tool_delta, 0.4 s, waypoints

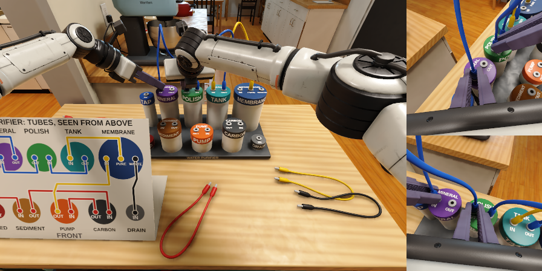R -57 314 593, -14 70 70, 98 1 18, 13. L -153 315 600, 56 68 48, 64 1 -76, 13. Base. Head 0 43. Camera 509, 0 68 73, 100 0 0

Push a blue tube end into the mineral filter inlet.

R496501505500496500487 L499500501499498500488 B500500500
